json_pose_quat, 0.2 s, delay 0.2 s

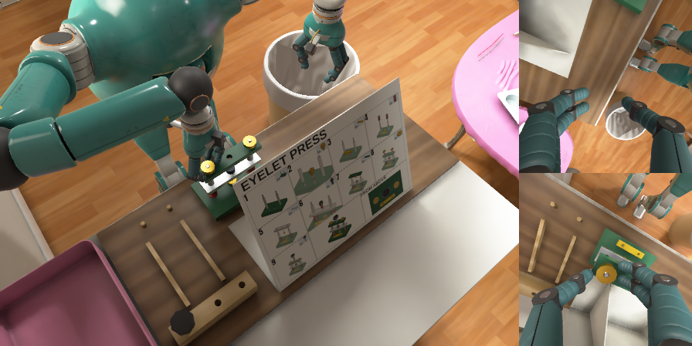R 416 -104 171, 1 1 -100, -52 85 0, 35, tips 0 -26 146, 12 26 147, -12 25 147. L 374 232 214, 0 0 -100, -93 -37 0, 46, tips 0 32 145, 12 -31 146, -12 -31 146. Base. Camera 834 -287 900, -40 31 -86, 60 80 1
{"right": {"position": [0.416, -0.104, 0.171], "rotation": [0.003, -0.271, 0.962, 0.002], "gripper": 0.035, "thumb": [0.000, -0.026, 0.146], "index": [0.012, 0.026, 0.147], "middle": [-0.012, 0.025, 0.147]}, "left": {"position": [0.374, 0.232, 0.214], "rotation": [0.002, -0.828, 0.561, -0.001], "gripper": 0.046, "thumb": [0.000, 0.032, 0.145], "index": [0.012, -0.031, 0.146], "middle": [-0.012, -0.031, 0.146]}, "base": [0.000, 0.000, 0.000]}

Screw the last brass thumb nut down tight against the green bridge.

{"right": {"position": [0.416, -0.104, 0.170], "rotation": [0.003, -0.674, 0.739, 0.002], "thumb": [0.000, -0.027, 0.145], "middle": [-0.012, 0.024, 0.147]}, "left": {"thumb": [0.000, 0.031, 0.145]}}
